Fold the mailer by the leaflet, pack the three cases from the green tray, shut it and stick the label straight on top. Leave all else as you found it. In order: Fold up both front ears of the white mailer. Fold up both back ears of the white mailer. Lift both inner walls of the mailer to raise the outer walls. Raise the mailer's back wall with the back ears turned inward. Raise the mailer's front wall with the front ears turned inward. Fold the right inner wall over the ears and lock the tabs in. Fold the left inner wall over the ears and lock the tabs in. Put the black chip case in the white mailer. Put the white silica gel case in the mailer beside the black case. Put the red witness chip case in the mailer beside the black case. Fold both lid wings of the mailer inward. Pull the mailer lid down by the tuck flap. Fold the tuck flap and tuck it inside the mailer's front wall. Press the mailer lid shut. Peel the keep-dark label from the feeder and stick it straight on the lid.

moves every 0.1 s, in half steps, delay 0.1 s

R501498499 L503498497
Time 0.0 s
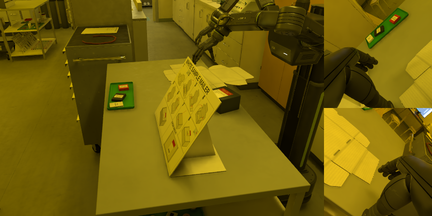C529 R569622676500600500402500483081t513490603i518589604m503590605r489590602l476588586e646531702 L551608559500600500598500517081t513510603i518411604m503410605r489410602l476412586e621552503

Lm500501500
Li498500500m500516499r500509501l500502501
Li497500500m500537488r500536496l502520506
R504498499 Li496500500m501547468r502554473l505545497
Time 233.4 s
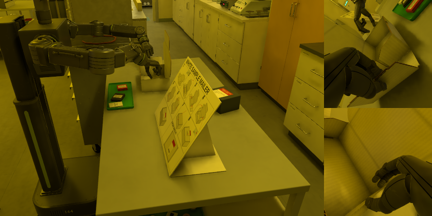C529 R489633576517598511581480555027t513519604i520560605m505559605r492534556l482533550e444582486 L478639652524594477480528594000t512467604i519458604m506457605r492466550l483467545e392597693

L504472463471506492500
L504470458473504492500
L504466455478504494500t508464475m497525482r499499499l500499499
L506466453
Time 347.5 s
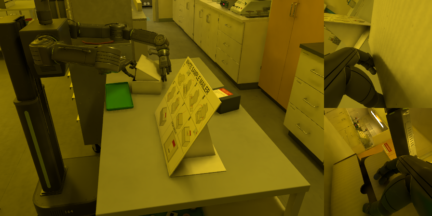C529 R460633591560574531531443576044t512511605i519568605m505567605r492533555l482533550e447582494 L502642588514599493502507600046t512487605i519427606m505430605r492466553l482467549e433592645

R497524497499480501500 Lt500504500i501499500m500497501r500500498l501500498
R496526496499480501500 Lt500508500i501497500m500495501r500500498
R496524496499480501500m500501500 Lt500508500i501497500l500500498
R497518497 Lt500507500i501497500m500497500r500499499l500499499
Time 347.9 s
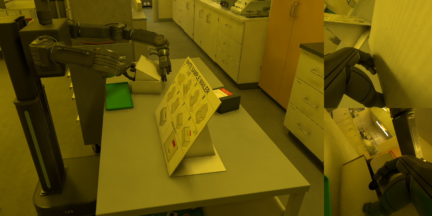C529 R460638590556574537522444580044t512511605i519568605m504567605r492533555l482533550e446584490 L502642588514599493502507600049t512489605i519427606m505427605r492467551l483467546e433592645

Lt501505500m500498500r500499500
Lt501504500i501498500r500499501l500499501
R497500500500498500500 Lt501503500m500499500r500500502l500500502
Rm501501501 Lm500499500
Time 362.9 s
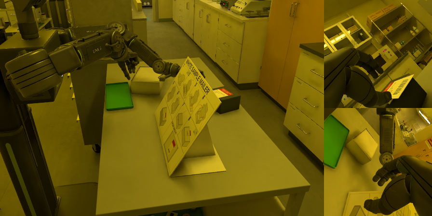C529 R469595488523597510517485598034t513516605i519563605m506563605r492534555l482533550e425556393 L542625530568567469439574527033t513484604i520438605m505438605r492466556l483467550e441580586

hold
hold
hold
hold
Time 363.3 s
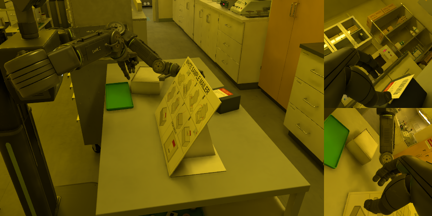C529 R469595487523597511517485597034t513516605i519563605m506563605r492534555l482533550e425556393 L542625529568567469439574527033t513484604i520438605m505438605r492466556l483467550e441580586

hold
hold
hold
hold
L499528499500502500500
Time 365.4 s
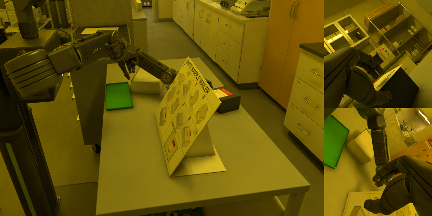C529 R469595488523597511517485598034t513516605i519563605m506563605r492534555l482533550e425556393 L551636525567567469439574528029t513482604i520440605m505440605r492466556l483467550e444596572

Lt500496500i500505500m500505500
Lt500496500i500505500m500505500
Lt500496500i500505500m500506500
Lt500496500i500505500m500506500
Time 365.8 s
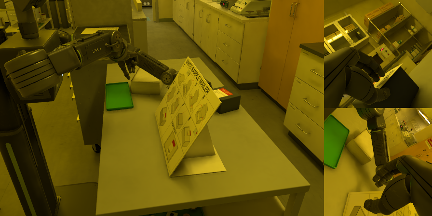C529 R469595488523597511517485598034t513516605i519563605m506563605r492534555l482533550e425556393 L551636525567567469439574528018t513477604i520446605m505447606r492466556l483467550e444596572

Lt500496500i500505500m500506500
Lt500496500i500505500m500506500
Lt500498500i500505500m500501499
Lt500501500i500505500
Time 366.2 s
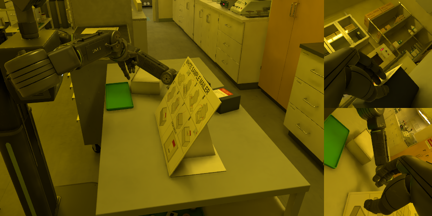C529 R469595488523597511517485598034t513516605i519563605m506563605r492534555l482533550e425556393 L551636525567567469439574528008t513473605i520452605m505452606r492466556l483467550e444596572

Lt500499500m500503499
Lt502483494i498507497m499511496r500500499l500500499
Lt502477491i498509495m499512495r500500497l500500498
Lt501485495i499505497m499510496
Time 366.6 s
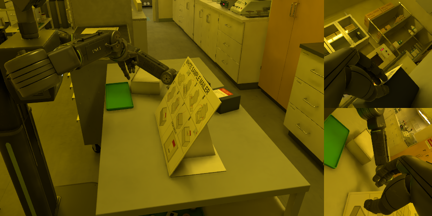C529 R469595488523597511517485598034t513516605i519563605m506563605r492534555l482533550e425556393 L551635525567567469439574528004t513471604i520456605m505452606r492466555l483467550e444596572

Lm500511494l500500498
Li498505498m500512494r500499498
Lt502488495l500499499
L494500503t501487494i498506497m498512493l500499499
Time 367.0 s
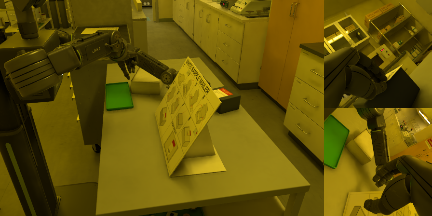C529 R469595488523597511517485598034t513516605i519563605m506563605r492534555l482533550e425556393 L551635525568567469439575528000t513466603i519457604m507453606r492466553l482467547e444596572

L489490505t502486494m497513494r500499499
L481476509t502485494i499507497m497513493
L474460513t503485493i499508496m497514492r500500499l500500499
L467446517t504483492i498511495m498515492
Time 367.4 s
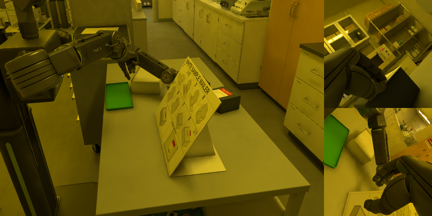C529 R469595487523597511517485597034t513516605i519563605m506563605r492534555l482533550e425556393 L551634525567567469439574528000t512465603i518456604m506454606r492465551l482466546e444595574

L464434517t504482491i498511495
L467428512t504480491i498512495r500500499
L471422510501502501500t504479490i499513494m499510495
L473414509501502504500t504478488i498514493m499511494
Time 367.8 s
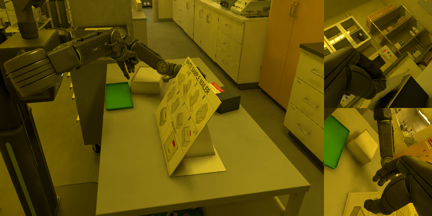C529 R469595488523597511517485598034t513516605i519563605m506563605r492534555l482533550e425556393 L545624528568567469439574528000t513465603i518457604m505458604r492465550l482466545e442585584

L471402513503502506500t505477487i499515492l500500499
L471402513503500509500t505476487i499516492
L479428509504500507500t504475486m499512493r500499499
Lt503474486m498513492
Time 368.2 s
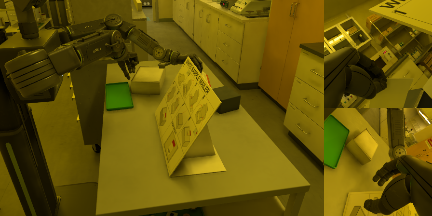C529 R469595488523597511517485598034t513516605i519563605m506563605r492534555l482533550e425556393 L541609530565569469437572529000t514465603i520458604m506458605r492465550l482466545e439569589

L496488501t504473484l500499499
Lt503475486i496514493m499512492r500500499
Lr499500498
B500501500
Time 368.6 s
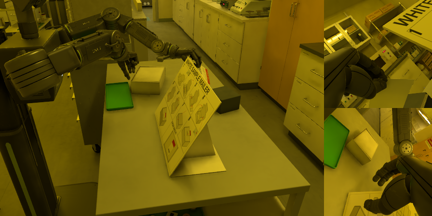C529 R469595488523597511517485598034t513516605i519563605m506563605r492534555l482533550e425556393 L540604530564571470436570530000t513465603i520458605m505458605r492464549l481465544e438564588

Li497515492m499512493r500499499l500500499 B499509500
B496523500
L495498510 B494538501
B493548501
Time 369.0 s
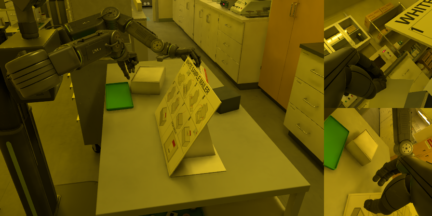C529 R468596490523597511517485597034t513516605i519563605m506563605r492534555l482533550e424556398 L539604533564571471436570531000t513465603i518457605m505458605r492464547l481465543e436564593

B492553501
B492552501
B493546501
B495534500
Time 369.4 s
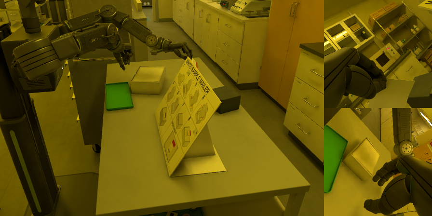C529 R461595515523597510516486598034t513516605i519563605m506563605r492534555l482533550e417556419 L531604558564571470436571529000t513465603i518457605m505458605r492464547l481465543e429564614

L499498493500500500500 B497518500
hold
hold
hold
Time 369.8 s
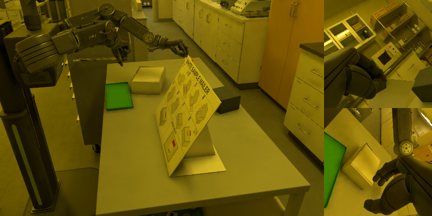C529 R458595524523597510516486598034t513516605i519563605m506563605r492534555l482533550e414556428 L528604567564571470436571529000t513465603i518457605m505458605r492464547l481465543e427564623

L497498503
hold
hold
hold
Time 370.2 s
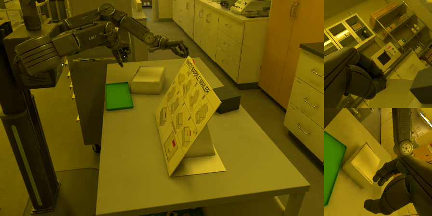C529 R458595522523597511516485598034t513516605i519563605m506563605r492534555l482533550e414556427 L529604565564571470436571529000t513465603i518457605m505458605r492464547l481465543e427564623

hold
R518514525500502506500 L468502519486502502500
R535528552497502511500 L437504541470506503500
R550538574495502515500 L416504557457508504500t504474485i497517491
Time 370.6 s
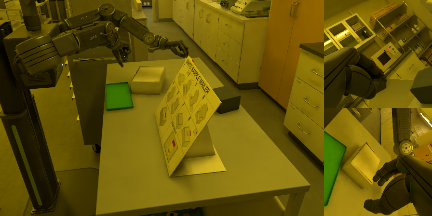C529 R459596523522597511517485598034t513516605i519563605m506563605r492534555l482533550e415555428 L528604565564571469435571528000t513465603i518457605m505458605r492464547l481465543e426564625

R553540579495502515500 L410504563455508504500t505470482i496519489m499514491
R554542575495504515500 L409502558455510504500t505467479i496520488m499516490
R555542572497504514500e571494590 L408502554455510504500t506466477i495521487m499517489
R553542571497504514500 L408502554455510504500
